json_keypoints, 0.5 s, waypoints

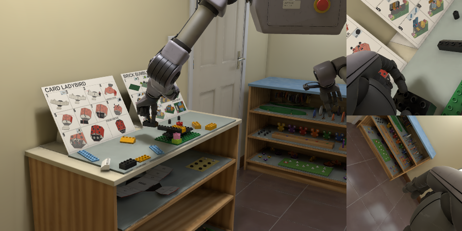R 377 -259 971, 3 -32 -95, 96 -24 11, 96, tips 15 -12 123, 26 105 124, 5 106 125, -16 106 122, -40 102 103. L 350 525 894, 0 0 -100, -82 -57 0, 14, tips 14 -25 108, 23 -65 110, 5 -44 64, -12 -42 57, -28 -39 52. Base. Camera -1301 284 1361, 96 8 -25, 9 -100 1
{"right": {"points": [373.5, -221.0, 1085.1, 320.7, -245.0, 965.1, 432.6, -273.0, 977.6], "thumb": [15.0, -12.1, 123.1], "index": [25.9, 105.4, 124.4], "middle": [5.0, 106.3, 125.3], "ring": [-16.1, 106.2, 121.7], "little": [-39.7, 102.0, 103.2]}, "left": {"points": [349.9, 525.3, 1014.4, 335.7, 515.6, 894.4, 363.7, 535.3, 894.4], "thumb": [14.1, -25.3, 108.5], "index": [22.5, -65.4, 110.2], "middle": [5.0, -43.8, 63.8], "ring": [-11.7, -42.2, 57.4], "little": [-27.6, -39.5, 51.9]}, "base": [0.0, 0.0, 0.000]}

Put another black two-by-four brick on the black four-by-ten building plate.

{"right": {"points": [373.4, -221.2, 1085.1, 320.6, -245.1, 965.0, 432.5, -273.1, 977.5], "thumb": [15.0, -12.0, 123.1]}, "left": {"points": [416.0, 415.0, 1014.0, 406.7, 409.4, 894.0, 424.5, 418.5, 893.9], "thumb": [16.4, -37.3, 103.6], "index": [21.5, -53.4, 104.3], "middle": [5.0, -44.8, 63.0], "ring": [-11.7, -43.1, 55.5], "little": [-27.6, -40.4, 51.0]}, "base": [0.1, 0.0, 0.000]}
